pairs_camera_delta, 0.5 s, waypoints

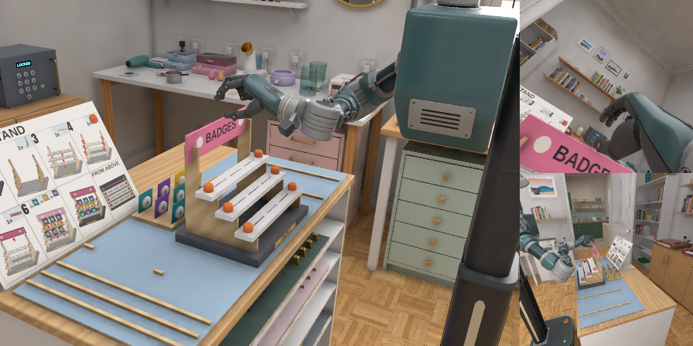R -77 -154 1104, -81 23 54, -37 -91 -16, 27, tips 15 24 125, 24 66 126, 7 65 126, -10 40 66, -21 39 60. Base. Camera 624, 4 -91 -40

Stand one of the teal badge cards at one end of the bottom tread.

position x=-56 y=-16 z=+4 rotation rx=-9.8 ry=+7.6 rz=-18.2 grip=-20 thumb thumb_x=+2 thumb_y=+17 thumb_z=-3 index index_x=-1 index_y=-9 index_z=-2 middle middle_x=+0 middle_y=-9 middle_z=-2 ring ring_x=+0 ring_y=+0 ring_z=-2 little little_x=+0 little_y=+0 little_z=-1 | base forward=+0 left=+0 turn_left=+0.0
